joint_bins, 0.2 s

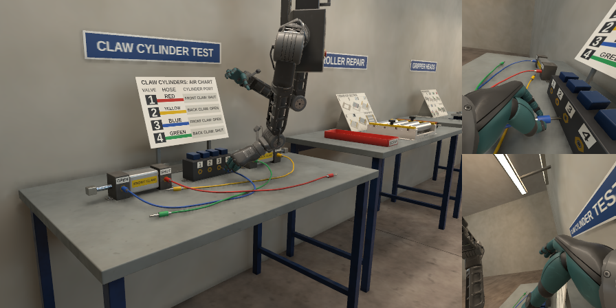R joints -1 15 -34 126 80 -49 -12, 300 118 395, -34 85 -41, 60 53 60, 96, tips 15 -12 123, 21 106 124, 4 106 125, -13 107 122. L joints -23 80 -59 105 125 57 26, 254 477 47, 60 -31 -74, -46 -89 0, 3, tips 14 -34 125, 16 -59 126, 6 -45 63, -10 -43 56. Torso joints 538. Base. Camera -112 1824 413, 25 -94 -21, -97 -26 1

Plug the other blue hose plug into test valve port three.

128 128 128 128 128 128 128 255 128 128 128 128 128 128 128 128 128 128 128 128 129 127 129 128 129 127 126 0 128 128 128 128 127 129 128 128 128 128 128 128 128 128 128 128
